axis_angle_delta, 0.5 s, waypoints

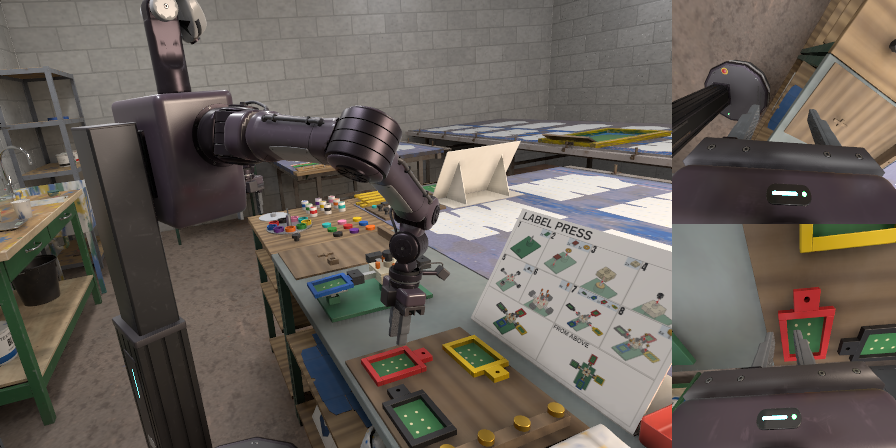R 270 -418 57, -16 7 -98, -39 -92 -1, 27. L 356 287 212, 0 0 -100, 100 5 0, 70. Base. Camera -350 -961 575, 63 72 -29, 73 -67 -9

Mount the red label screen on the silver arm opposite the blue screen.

right position: -0.1 0.1 -3.1; rotation: -0.87 -0.08 -0.48 0.1
left position: 0.0 0.0 0.0; rotation: -0.81 -0.59 0.06 0.1; gripper: 7.0
base: 0.0 0.0 0.0
